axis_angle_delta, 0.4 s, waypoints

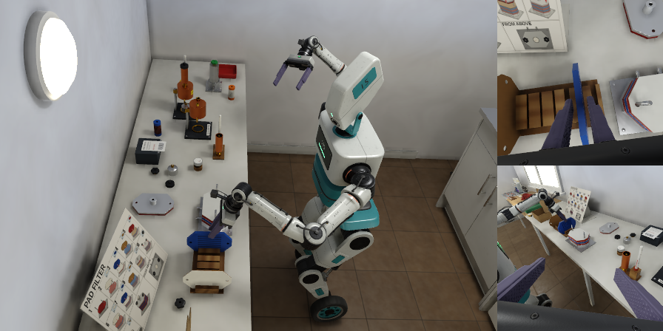R 228 -407 390, 55 67 -50, 62 -73 -28, 128. L 639 254 132, 40 -5 -91, -12 -99 0, 26. Base. Camera 755 1380 1553, -15 -72 -68, -99 14 7

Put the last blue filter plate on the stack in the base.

right position: 0.0 0.0 0.0
left position: 1.0 -0.1 -2.3
base: 0.0 0.0 0.0
